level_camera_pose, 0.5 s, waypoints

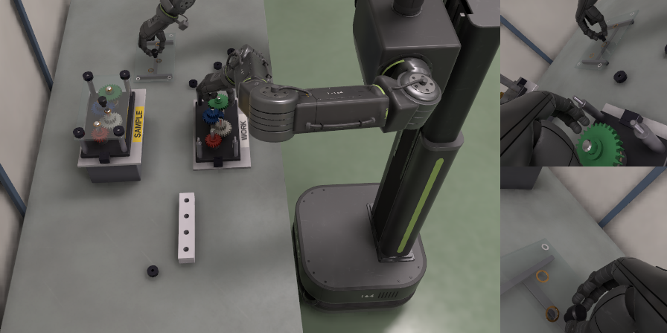R -283 1130 1275, 0 100 0, -97 0 -23, 17, tips 13 24 105, 20 53 105, 6 54 105, -8 34 56, -18 33 50. L -86 1093 1042, -1 100 1, 93 1 -37, 58, tips 14 -1 104, 20 -72 105, 5 -71 105, -9 -36 47, -18 -35 43. Base. Camera 1173, 0 80 60, 100 0 0
R429782569500600500403500477017t500500500i500500500m500500500r500500500l500500500 L478773511499600501593501463058t500500500i500500500m500500500r500500500l500500500 B500500500

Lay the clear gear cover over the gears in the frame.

R429778569500600500403500477000t501514495i499493498m499493497r500500498l500500498 L474762496499600500596501473066t499500500i500493500m500492500r500503507l500501505
